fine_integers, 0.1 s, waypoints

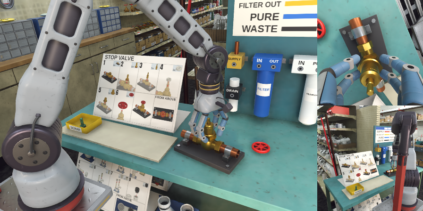R 669 -335 84, 0 0 -100, -86 52 0, 39, tips 20 -28 146, 18 28 146, -18 28 146, -18 -27 146. Camera 21 -535 514, 78 46 -43, 47 -88 -7
66871,-33539,8448,-15456,27325,3,3944,1958,-2763,14559,1842,2781,14645,-1842,2762,14628,-1842,-2731,14618

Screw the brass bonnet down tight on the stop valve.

66905,-33454,8524,-15674,27193,-7,5043,1859,-3356,14644,1842,3319,14666,-1842,3469,14637,-1842,-3498,14626
